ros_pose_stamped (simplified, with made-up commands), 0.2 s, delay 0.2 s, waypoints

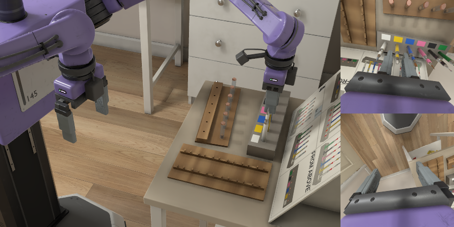R 333 -99 236, 0 0 -100, 0 100 0, 94. L 596 297 124, 0 0 -100, -20 98 0, 26. Base. Camera 874 -639 856, -41 66 -63, 85 52 -1
right_pose: {position: {x: 0.3327, y: -0.0991, z: 0.2360}, orientation: {x: 0.000, y: -1.000, z: 0.000, w: 0.000}}
right_gripper: {position: 0.0940}
left_pose: {position: {x: 0.5965, y: 0.2966, z: 0.1241}, orientation: {x: -0.101, y: 0.995, z: 0.001, w: 0.001}}
left_gripper: {position: 0.0262}
base: {forward: 0.0000, left: 0.0000, turn_left: 0.000}

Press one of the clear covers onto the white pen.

right_pose: {position: {x: 0.3333, y: -0.0987, z: 0.2359}, orientation: {x: 0.000, y: -1.000, z: 0.000, w: 0.000}}
left_pose: {position: {x: 0.5965, y: 0.2966, z: 0.1391}, orientation: {x: -0.107, y: 0.994, z: 0.001, w: 0.001}}
base: {forward: 0.0009, left: -0.0001, turn_left: 0.001}
